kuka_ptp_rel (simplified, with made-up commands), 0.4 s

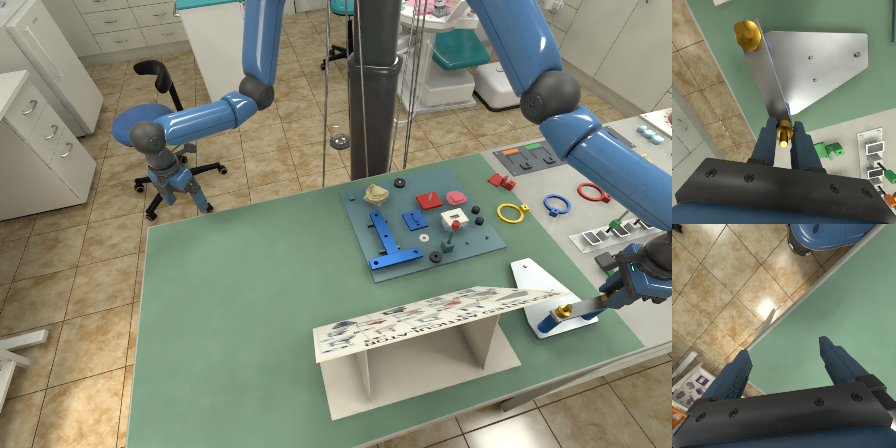R joints 24 15 88 0 -103 -24, 492 -397 86, 0 0 -100, 0 100 0, 94. L joints 45 48 38 0 -86 49, 512 643 115, 0 0 -100, -100 -6 0, 23. Torso joints 789. Base. Camera 957 211 761, -58 -21 -79, -29 96 -4

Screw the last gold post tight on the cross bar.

R: PTP_REL {A1 -0.06, A2 0.02, A3 -0.03, A4 -0.02, A5 0.00, A6 0.05}
L: PTP_REL {A1 0.08, A2 0.65, A3 -1.55, A4 0.04, A5 0.67, A6 -50.93}
L: GRIP(18.3)
